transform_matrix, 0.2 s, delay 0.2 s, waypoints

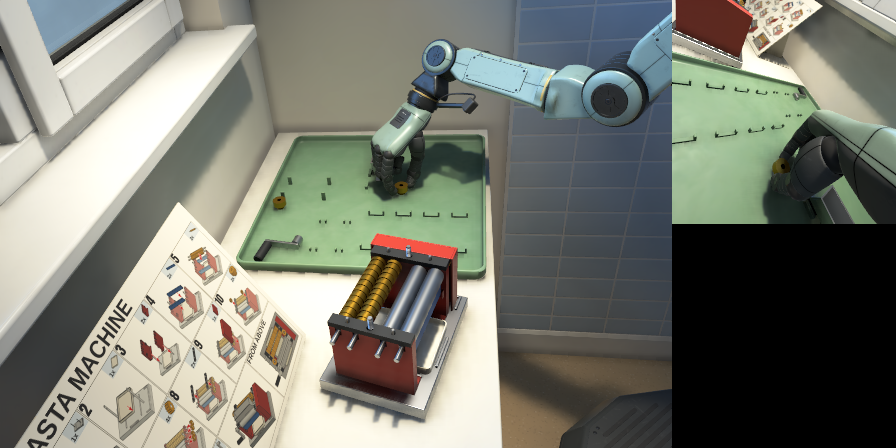R 637 257 28, 1 1 -100, 10 99 1, 10, tips 19 36 149, 20 79 150, 8 53 89, -14 48 80. Base. Camera -211 913 720, 70 -40 -59, -56 -82 -11
matrix: -0.995 0.103 0.007 0.637 0.103 0.995 0.006 0.257 -0.007 0.007 -1.000 0.028; gripper: 0.010; thumb: 0.019 0.036 0.149; index: 0.020 0.079 0.150; middle: 0.008 0.053 0.089; ring: -0.014 0.048 0.080
base: 0.000 0.000 0.000

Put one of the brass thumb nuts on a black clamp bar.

matrix: -0.995 0.103 0.008 0.637 0.103 0.995 0.006 0.257 -0.008 0.006 -1.000 0.027; gripper: 0.000; thumb: 0.020 0.051 0.145; index: 0.023 0.064 0.146; middle: 0.008 0.053 0.085; ring: -0.014 0.048 0.076
base: -0.001 0.000 0.000
